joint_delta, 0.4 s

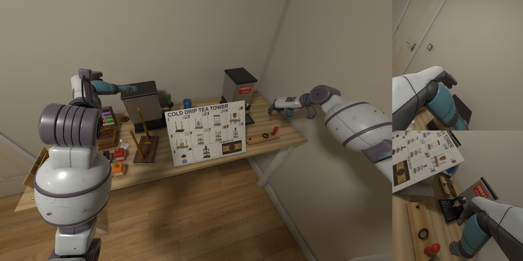R joints 46 57 -22 81 79 -56 -51, 766 -541 153, 24 -15 -96, 70 72 6, 30, tips 21 23 153, 22 93 155, 9 54 92. L joints 34 18 -8 144 -10 -86 95, 641 219 470, 85 -40 -34, -46 -88 -11, 119, tips 21 13 152, 30 -130 154, 6 -130 154. Torso joints 524. Base. Camera 162 -8 718, 68 -7 -73, -10 -100 0

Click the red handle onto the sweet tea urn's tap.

R449507521484548530392501t500500500m500500500 L500500499500498499500500 B500500500
